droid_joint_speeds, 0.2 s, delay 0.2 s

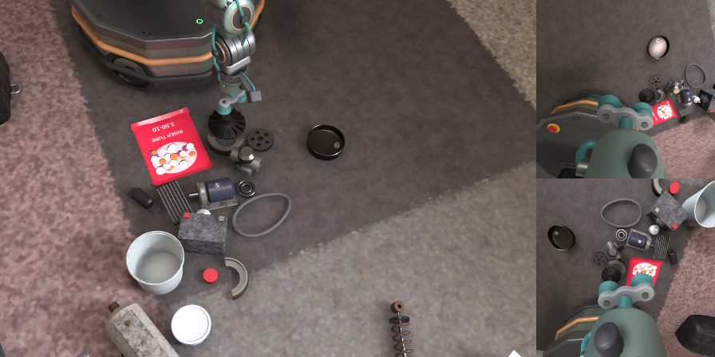R joints 145 19 -24 127 0 -14 -8, 379 -426 341, 0 0 -100, -38 -92 0, 40. L joints 130 -11 59 94 47 -36 18, 452 -79 424, 0 0 -100, 0 -100 0, 40. Torso joints 92. Camera 656 -1117 1329, -12 48 -87, 93 36 7

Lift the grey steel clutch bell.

[-0.38, -0.03, 0.38, -0.23, 0.08, 0.12, 0.96, 0.00, 0.00, 0.00, 0.00, 0.00, 0.00, 0.00, 0.00, 0.00, 0.000]
